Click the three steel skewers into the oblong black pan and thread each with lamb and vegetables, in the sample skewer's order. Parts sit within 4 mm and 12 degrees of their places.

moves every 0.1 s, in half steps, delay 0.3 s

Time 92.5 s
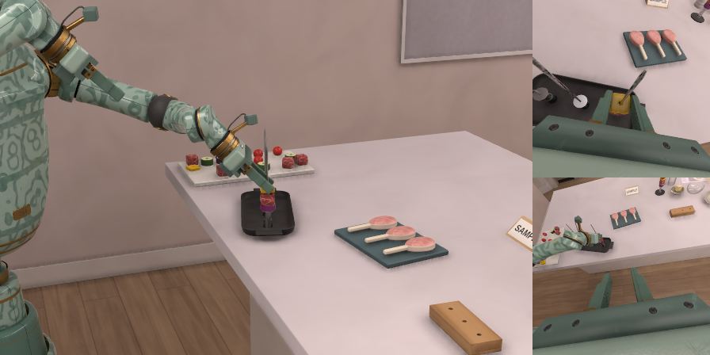C518 R432587641565571527538500408034e341581593 L504657707571571501502500400032e437627772

hold
hold
L498498501500500500508
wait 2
L500500500
L489494500
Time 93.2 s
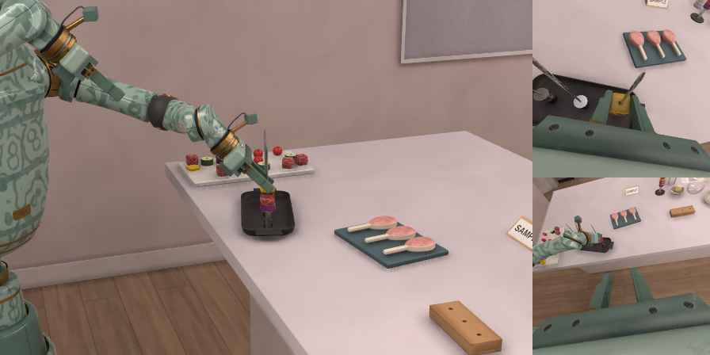C518 R432587641565571527538500408034e341581593 L504657707571571501502500400032e437627772

L467484499
L444476511500498500500
L426474530500496500500
L432482558500494500500
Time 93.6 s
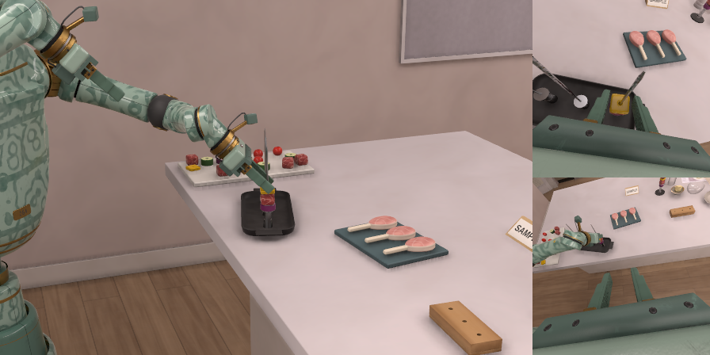C518 R432587641565571527538500408034e341581593 L503657707571571501501500400040e437627772

L453500588500492500500
L472514606501490502500
L479518612501488502500
L479516612500488500500
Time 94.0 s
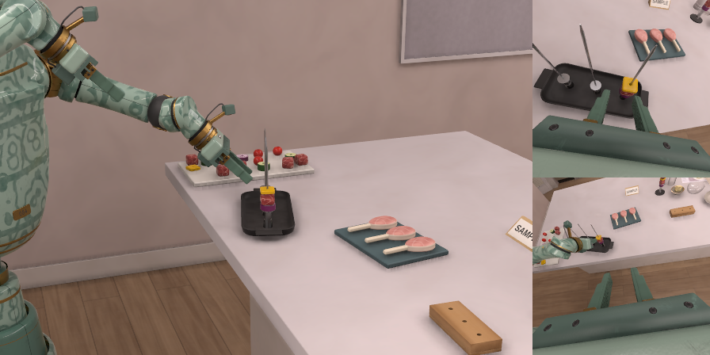C518 R432587641565571527538500408034e341581593 L490652713571570502504499400040e436629781

L477518613500488500500
L478518614503488501500
L480518614503488501500
L479516612500488500500
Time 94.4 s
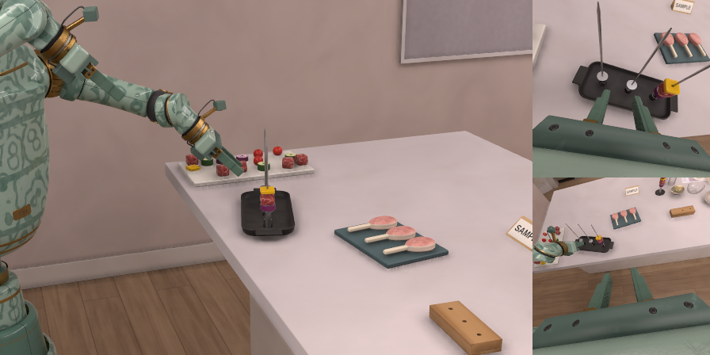C518 R432587641565571527538500408034e341581593 L485655735571571507511499401040e430629801

L479516612500488500500
L477516613500488500500
L477518613500490500500
L478520610500490500500
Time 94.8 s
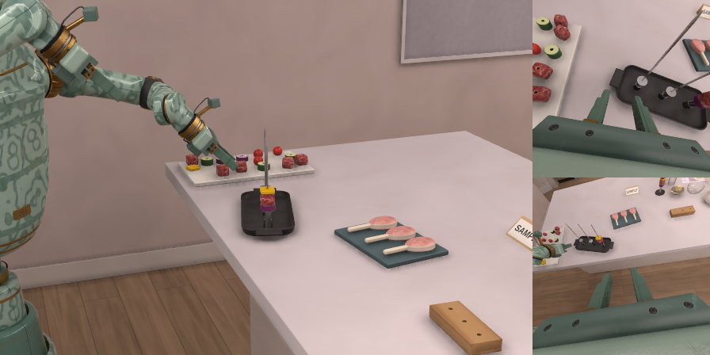C518 R432587641565571527538500408034e341581593 L480659759570570513519500402040e421623821

L479524607501492502500
L482526593501494502500
L486524572
L490518546
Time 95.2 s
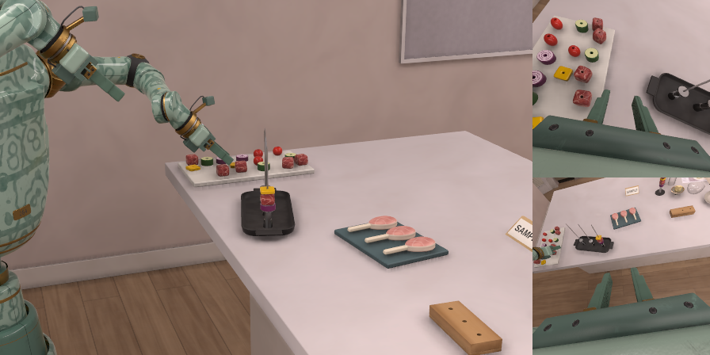C518 R432587641565571527538500408034e341581593 L476663783569570519527499404040e408610836

L495508519
hold
L500500500
hold
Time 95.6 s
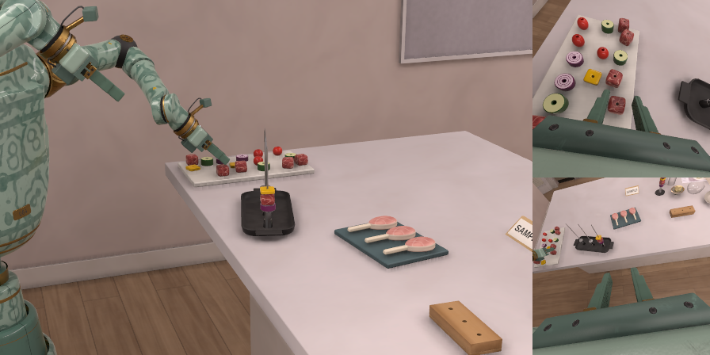C518 R432587641565571527538500408034e341581593 L472668798568571520529500404040e399599842

L500502500
L500506500
L499510498
L501510497
L501510497
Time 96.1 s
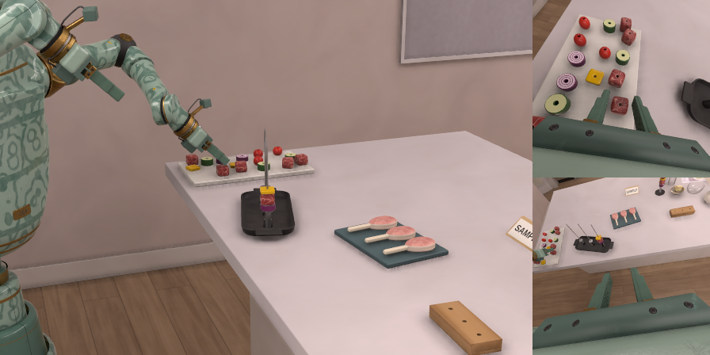C518 R432587641565571527538500408034e341581593 L472669799567571520529500404040e399599842

L500510500
L498510501
L498508501
L500508500
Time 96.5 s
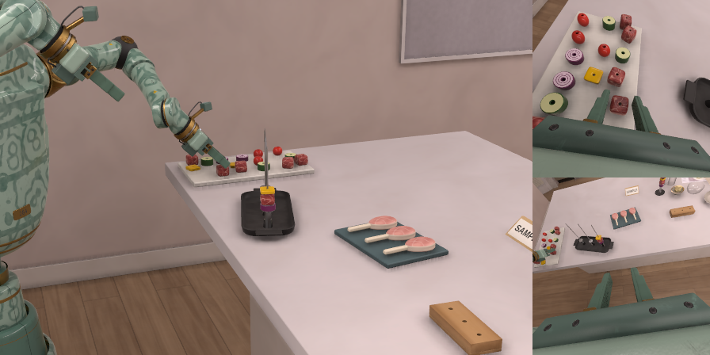C518 R432587641565571527538500408034e341581593 L473671798567571521529500404040e400600842

L500510500
L498512501
L497510499
L499506498
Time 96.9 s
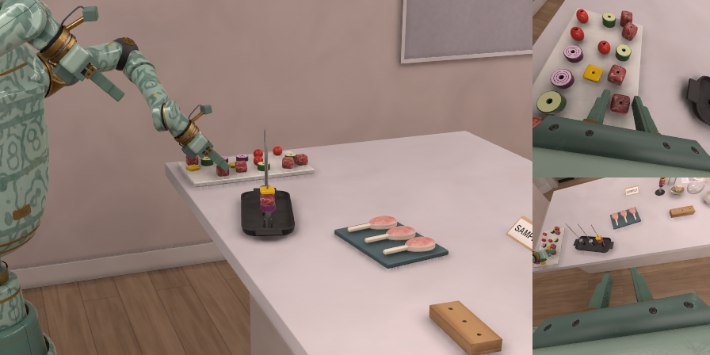C518 R432587641565571527538500408034e341581593 L473673799567571520529500404040e401601841

L500502500
hold
hold
hold
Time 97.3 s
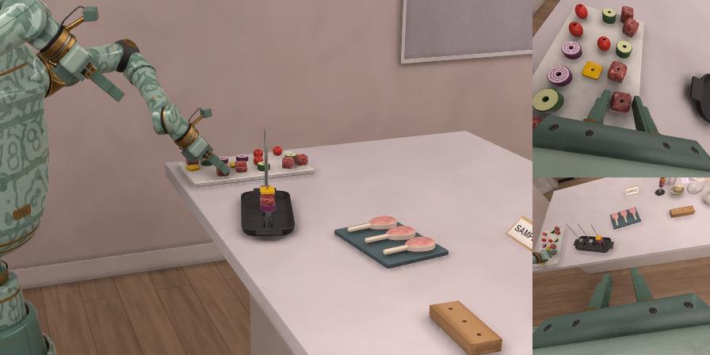C518 R432587641565571527538500408034e341581593 L472675798567571520529500404040e401602841

L500500500500498500497
L500500500500498500496
hold
L498498501499500498497
hold
